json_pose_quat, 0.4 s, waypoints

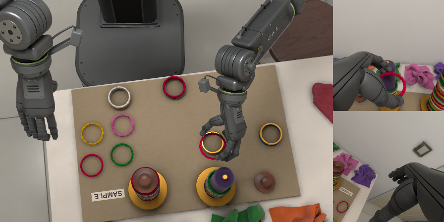R 563 -80 468, 0 0 -100, 100 0 0, 81, tips 13 -10 103, 18 89 104, 3 90 105, -11 90 102, -24 88 86. L 591 239 244, 38 -50 -78, -84 -54 -6, 56, tips 13 -6 105, 20 -71 105, 6 -77 105, -8 -35 50, -18 -34 45. Camera 802 122 1370, -25 1 -97, 2 100 1
{"right": {"position": [0.563, -0.080, 0.468], "rotation": [0.000, 0.707, 0.707, -0.001], "gripper": 0.081, "thumb": [0.013, -0.010, 0.103], "index": [0.018, 0.089, 0.104], "middle": [0.003, 0.090, 0.105], "ring": [-0.011, 0.090, 0.102], "little": [-0.024, 0.088, 0.086]}, "left": {"position": [0.591, 0.239, 0.244], "rotation": [0.133, 0.823, -0.460, 0.306], "gripper": 0.056, "thumb": [0.013, -0.006, 0.105], "index": [0.020, -0.071, 0.105], "middle": [0.006, -0.077, 0.105], "ring": [-0.008, -0.035, 0.050], "little": [-0.018, -0.034, 0.045]}}

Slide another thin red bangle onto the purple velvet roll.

{"left": {"position": [0.656, 0.261, 0.255], "rotation": [0.126, 0.833, -0.440, 0.311], "gripper": 0.041, "thumb": [0.013, -0.011, 0.105], "middle": [0.006, -0.073, 0.105], "ring": [-0.009, -0.034, 0.051]}}
